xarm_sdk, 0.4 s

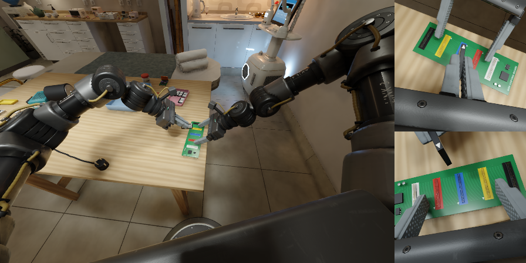R 494 -106 882, 29 68 -67, 92 -39 0, 92. L 507 -48 939, -5 -69 -72, -99 13 -6, 5. Base. Camera 123 -16 1334, 64 -14 -76, -21 -98 0
right.set_servo_cartesian([494.0, -106.2, 881.6, 179.9, -47.8, 67.0])
right.set_gripper_position(708)
left.set_servo_cartesian([506.5, -47.9, 938.5, -175.1, -43.3, -101.1])
left.set_gripper_position(38)
base.move(0.0, 0.0, 0.0)

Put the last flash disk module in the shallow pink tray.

right.set_servo_cartesian([494.2, -108.8, 866.8, 180.0, -45.9, 67.0])
left.set_servo_cartesian([580.5, -46.7, 933.4, -168.6, -41.2, -87.2])
left.set_gripper_position(1)
